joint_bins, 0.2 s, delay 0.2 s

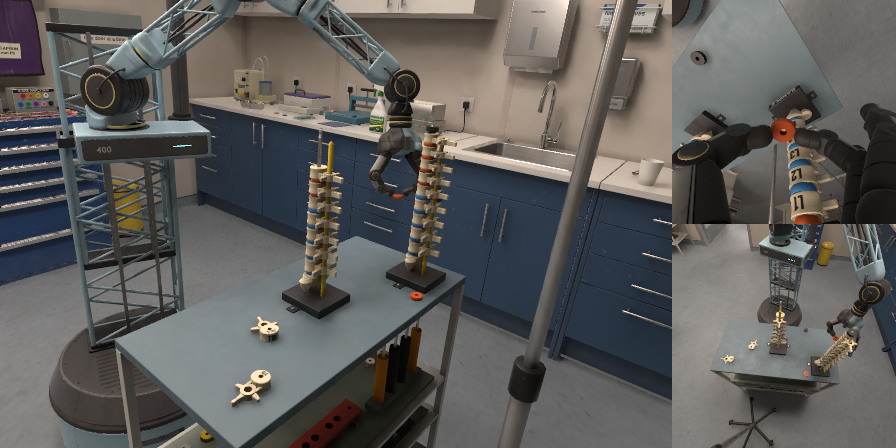R joints -47 49 6 78 -21 51 -5, 623 605 201, 21 -6 -98, 37 93 2, 24, tips 0 -25 158, 30 101 174, 0 22 160, -30 101 173. Torso joints 570. Camera 1521 -140 557, -79 49 -36, 50 86 6

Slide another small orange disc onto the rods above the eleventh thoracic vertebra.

120 107 120 149 111 122 130 15 128 128 128 128 128 128 128 128 128 128 128 128 128
